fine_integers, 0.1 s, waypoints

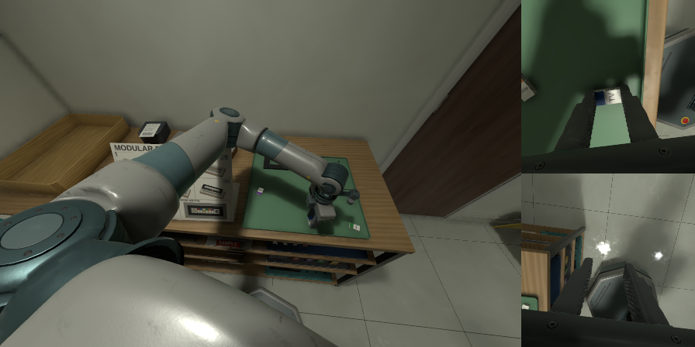R 405 -498 240, 0 1 -100, -94 -35 0, 44. L 484 -3 23, 0 0 -100, -87 -49 0, 35. Base. Head 27 50. Camera 124 32 667, 57 29 -77, 45 -89 0
40506,-49788,24032,-25744,17893,9,4445,48365,-341,2252,27071,-15940,-26,3517,0,0,0,4713,8712

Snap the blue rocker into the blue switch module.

40488,-49821,24026,-25740,17892,6,4445,48707,311,7270,27085,-15989,-78,2522,-4,17,5,4584,8655
